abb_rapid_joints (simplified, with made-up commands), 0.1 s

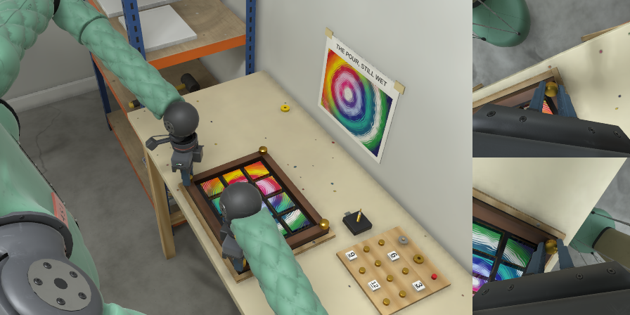R joints 45 34 -75 127 -128 101 137, 490 -31 47, 0 -1 -100, -80 -60 1, 23. L joints 81 63 -115 131 64 -69 -146, 508 277 46, 0 0 -100, 65 76 0, 23. Torso joints 781. Base. Camera 144 -590 1029, 37 61 -70, 85 -52 -1
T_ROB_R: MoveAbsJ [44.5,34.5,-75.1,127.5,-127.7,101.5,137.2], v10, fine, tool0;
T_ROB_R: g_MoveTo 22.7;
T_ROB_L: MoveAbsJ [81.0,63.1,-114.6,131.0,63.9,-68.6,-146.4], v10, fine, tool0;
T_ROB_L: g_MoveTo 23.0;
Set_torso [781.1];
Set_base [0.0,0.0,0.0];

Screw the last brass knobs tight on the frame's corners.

T_ROB_R: MoveAbsJ [44.5,34.5,-75.2,127.5,-128.0,101.0,136.7], v10, fine, tool0;
T_ROB_R: g_MoveTo 34.7;
T_ROB_L: MoveAbsJ [81.1,63.0,-114.6,131.0,63.6,-69.0,-146.2], v10, fine, tool0;
T_ROB_L: g_MoveTo 35.1;
